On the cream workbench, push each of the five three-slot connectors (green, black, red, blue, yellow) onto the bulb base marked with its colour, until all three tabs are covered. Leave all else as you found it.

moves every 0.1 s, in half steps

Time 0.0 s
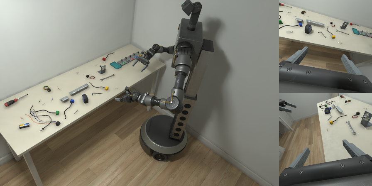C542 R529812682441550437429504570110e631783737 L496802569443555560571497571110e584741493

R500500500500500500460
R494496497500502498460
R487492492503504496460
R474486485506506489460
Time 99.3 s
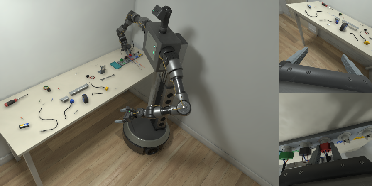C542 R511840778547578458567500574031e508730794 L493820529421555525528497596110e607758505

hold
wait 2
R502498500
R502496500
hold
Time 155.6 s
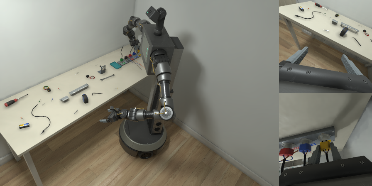C542 R534837803549576457567499574031e514739786 L467820528425555536541497591110e576759489

R500512500
R498518500
R498522500
R498522500
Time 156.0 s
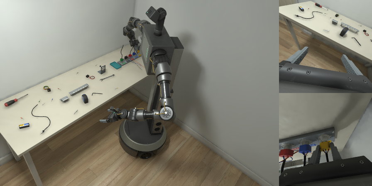C542 R534837803549576457567499574031e513741785 L467820528425555536541496591110e576759489

R498512500
R498504500498498502510
R498502500498500502506
R500502500500500502500
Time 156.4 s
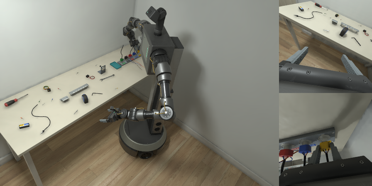C542 R534838803549575456567500575031e513741785 L467820528425555536541497591110e576759489

hold
R500496500
R500484498
R503472496502502502500
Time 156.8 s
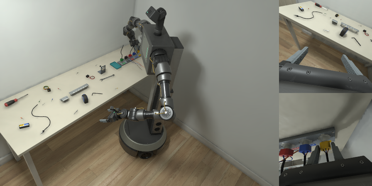C542 R534837802549576457566500575037e514738786 L467820528425555535541497591110e576759489

R505470497
R505474497
R500486498
R500494500
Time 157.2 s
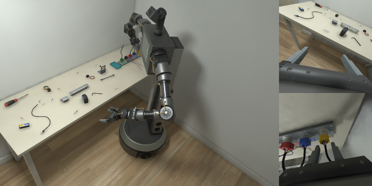C542 R535831802548577457567500574037e517731789 L467820528425555535541497591110e576759489

hold
hold
R500500500500500500486
hold
